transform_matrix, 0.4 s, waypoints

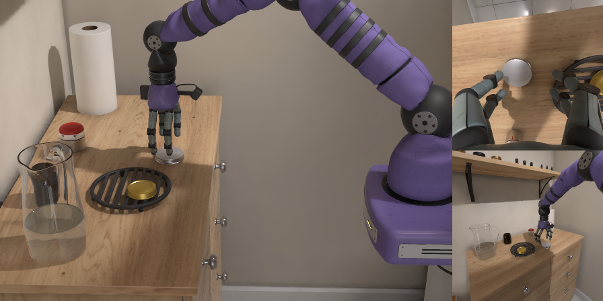R 624 -183 911, 0 0 -100, 9 100 0, 80, tips 19 -48 147, 18 48 147, -18 48 147, -18 -48 147. Camera 400 1404 1693, 5 -89 -45, -100 -4 -1
matrix: -0.996 0.088 0.002 0.624 0.088 0.996 0.004 -0.183 -0.002 0.004 -1.000 0.911; gripper: 0.080; thumb: 0.019 -0.048 0.147; index: 0.018 0.048 0.147; middle: -0.018 0.048 0.147; ring: -0.018 -0.048 0.147

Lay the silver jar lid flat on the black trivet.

matrix: -0.996 0.088 0.002 0.619 0.088 0.996 0.001 -0.207 -0.002 0.001 -1.000 0.899
